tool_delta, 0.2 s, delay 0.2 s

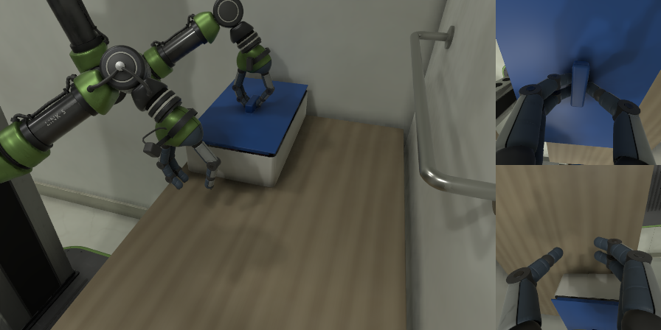R -108 442 565, 16 99 -5, -91 17 38, 46, tips 0 -32 145, 12 31 147, -12 31 146. L 8 445 918, -4 100 0, 95 4 -32, 15, tips 0 17 144, 12 -15 146, -12 -15 146. Base. Camera 574, 0 58 81, 100 1 0

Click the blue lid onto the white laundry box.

R500500500500500500501t500500500i500500500m500500500 L500501504500500500485t500468482i500527486m500527487 B500500500
